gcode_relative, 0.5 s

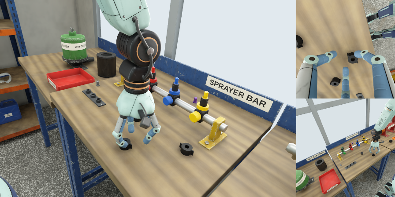R 352 -61 46, 0 0 -100, -55 84 0, 52, tips 0 -34 147, 29 17 147, -29 17 147. Base. Camera 94 -353 395, 62 60 -50, 73 -68 8

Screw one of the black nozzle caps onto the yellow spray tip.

G91 G1 X0.1 Y0.0 Z2.2 A0.0 B0.0 C0.0 S52.3
